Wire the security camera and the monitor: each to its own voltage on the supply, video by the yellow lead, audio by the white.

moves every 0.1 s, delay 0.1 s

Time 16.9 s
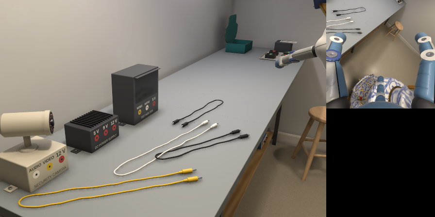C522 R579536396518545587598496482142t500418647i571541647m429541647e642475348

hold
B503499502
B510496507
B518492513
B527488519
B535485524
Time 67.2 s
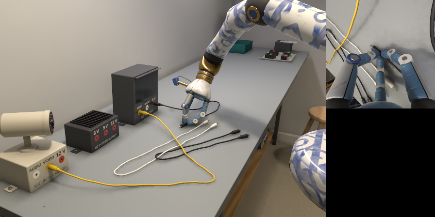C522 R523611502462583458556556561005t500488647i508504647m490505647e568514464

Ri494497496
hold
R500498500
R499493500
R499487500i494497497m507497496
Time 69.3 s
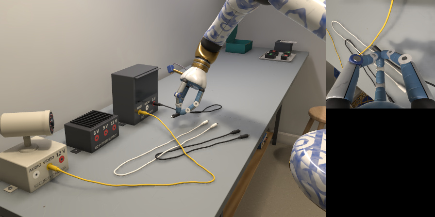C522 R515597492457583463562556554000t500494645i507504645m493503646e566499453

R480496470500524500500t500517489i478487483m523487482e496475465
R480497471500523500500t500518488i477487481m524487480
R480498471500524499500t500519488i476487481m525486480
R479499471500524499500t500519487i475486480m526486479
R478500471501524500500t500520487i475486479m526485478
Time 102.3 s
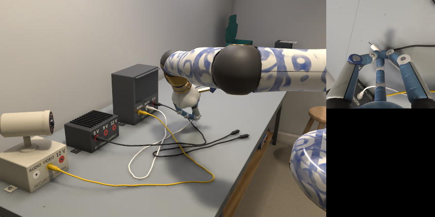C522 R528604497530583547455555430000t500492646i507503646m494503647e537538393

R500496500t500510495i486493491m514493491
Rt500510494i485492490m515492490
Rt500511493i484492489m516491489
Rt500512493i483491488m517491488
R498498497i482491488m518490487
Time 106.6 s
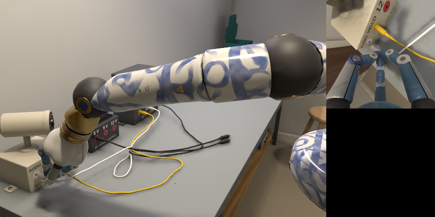C522 R440602401451583526573556461000t500494645i507502646m495502646e547530364

hold
hold
hold
hold
hold
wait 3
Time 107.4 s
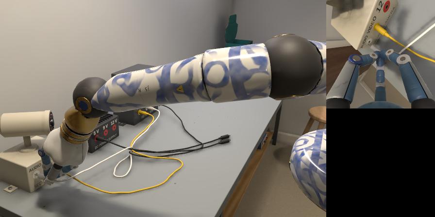C522 R440602401451583526573556461000t500494645i507502646m495502646e547530364

hold
hold
hold
hold
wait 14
R501501499500502500500
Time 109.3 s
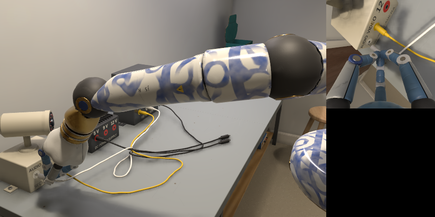C522 R440602401451583526573556461000t500494645i507502646m495502646e547530364

R501502499500505500500
R501502499500505499500
R501502499500505499500
R499500501
R497500501
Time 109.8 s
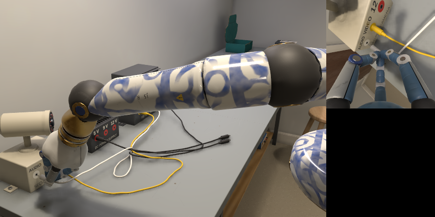C522 R441603400454583530570555455000t500494645i507502646m495502646e547533364

R496500502
R496499503
R495499503
R494499503t500520487
R493499504
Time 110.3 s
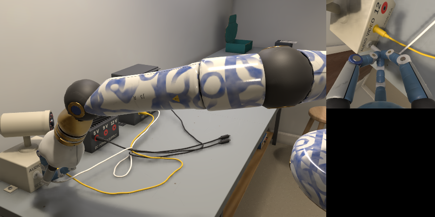C522 R439603401454584530570555455000t500494645i507503646m495503647e546534366

R494500504500500501500
R495499504
hold
hold
R497500502
hold
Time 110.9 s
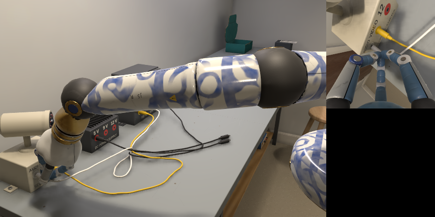C522 R438602402454584530570555455000t500495645i507504647m495504647e545535369

hold
R496499503
R495498503
R494498504
R493499505
R493500505
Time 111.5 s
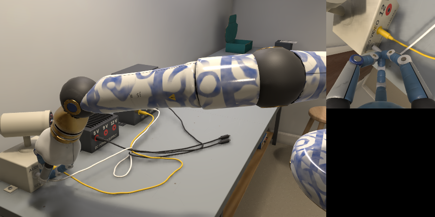C522 R437602402454584530571554455000t500496644i507505647m495506647e544535369

R493500505
hold
Ri471482475
R498500501
R501501500
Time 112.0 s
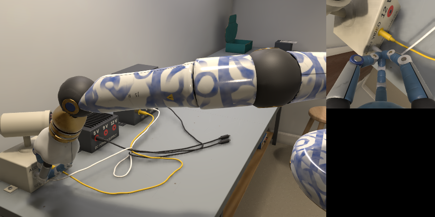C522 R436602403454584530571554455000t500496644i507505647m495506647e544536371

R502501499
R503501499
Ri471484476
R502500499
hold
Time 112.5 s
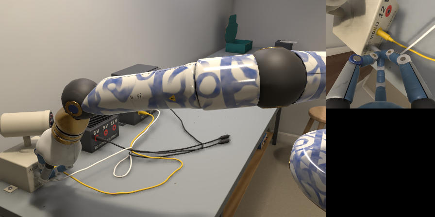C522 R437602403453583530570556455000t500495645i507503647m495503646e545535369

hold
R500499500
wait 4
Rt500513491i478488482m522487482
Rt500499497i494498493m505497493
Rt500486501i509507499m489506499
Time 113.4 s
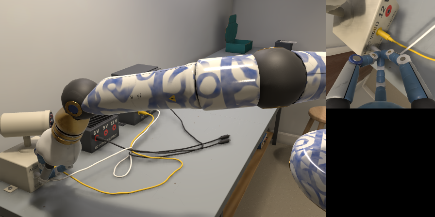C522 R437602403453583530570555455000t500494645i507502647m495503646e545535369

Rt500485502i512509501m486508501
Ri514510502m487508502
Ri508505502
hold
R501500500
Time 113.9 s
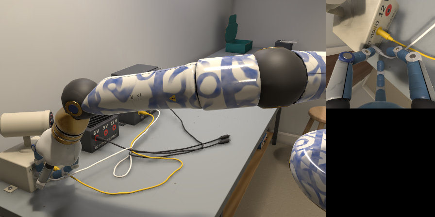C522 R437602403453583530570555455027t500478647i520511647m481511646e545535368

R506495498i499500500
R512487496
R522478498
R533473503
R543473511500502499500
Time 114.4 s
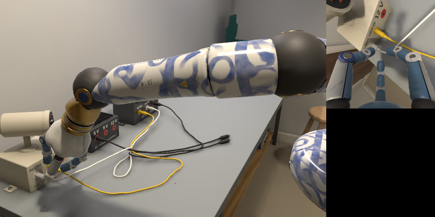C522 R445595402453583530570556455028t500478647i519511647m481511646e549528362

R549476518500504499500
R550481524500511499500
R549486527500519499500
R544491526501525499500
R537494525501528499500
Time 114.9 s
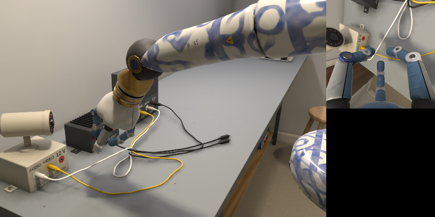C522 R468585412458583536562555444028t500478647i519511647m481511646e563510351

R532497523500528498500
R531498523500529499500
R530498523500529499500
R529499523500529499500
R529501525500529499500
